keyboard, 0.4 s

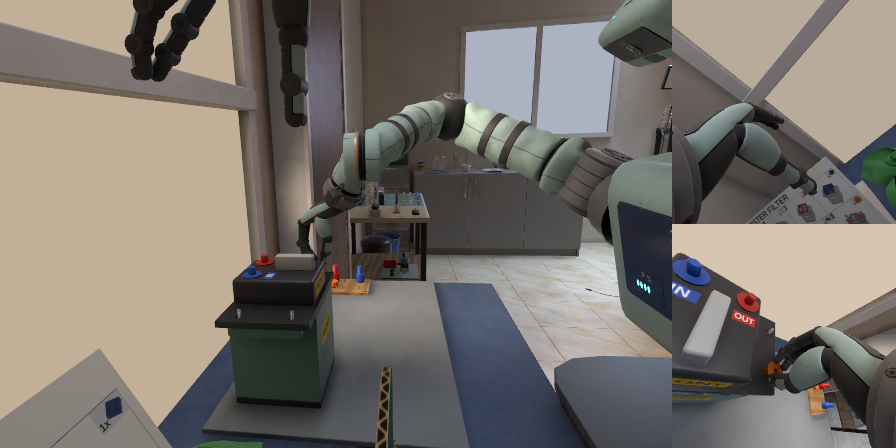R -42 215 696, 0 100 -1, -78 1 63, 13, tips 13 26 105, 20 53 105, 5 52 104. L -71 -32 275, -34 94 5, 93 34 -14, 81, tips 13 10 103, 18 -89 104, 3 -90 105. Base. Camera 413, -1 22 98, 100 4 0

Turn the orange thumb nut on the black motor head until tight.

R> a1 r4 s1 e37 L> a1 s1
